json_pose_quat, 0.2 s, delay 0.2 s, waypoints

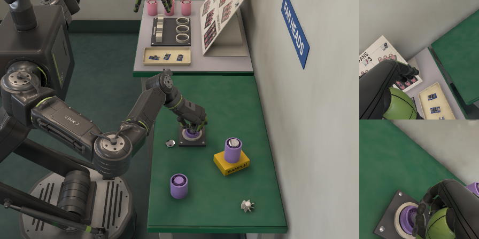R 514 -120 35, -1 0 -100, 100 -6 -1, 0, tips 16 40 105, 19 54 107, 7 45 63, -10 43 56, -22 42 51. L 382 269 272, 0 0 -100, -100 0 0, 96, tips 15 12 123, 21 -106 124, 4 -106 125, -13 -107 122, -28 -104 102. Camera 446 -1043 952, 2 73 -69, 100 -3 0
{"right": {"position": [0.514, -0.120, 0.035], "rotation": [0.001, -0.728, -0.686, 0.003], "gripper": 0.000, "thumb": [0.016, 0.040, 0.105], "index": [0.019, 0.054, 0.107], "middle": [0.007, 0.045, 0.063], "ring": [-0.010, 0.043, 0.056], "little": [-0.022, 0.042, 0.051]}, "left": {"position": [0.382, 0.269, 0.272], "rotation": [0.002, 0.707, -0.707, 0.000], "gripper": 0.096, "thumb": [0.015, 0.012, 0.123], "index": [0.021, -0.106, 0.124], "middle": [0.004, -0.106, 0.125], "ring": [-0.013, -0.107, 0.122], "little": [-0.028, -0.104, 0.102]}}

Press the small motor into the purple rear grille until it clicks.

{"right": {"position": [0.514, -0.120, 0.034], "gripper": 0.001, "thumb": [0.018, 0.045, 0.103], "index": [0.020, 0.049, 0.104], "middle": [0.007, 0.044, 0.064], "ring": [-0.010, 0.044, 0.056]}, "left": {"position": [0.382, 0.270, 0.272], "rotation": [0.000, 0.708, -0.707, -0.001]}}
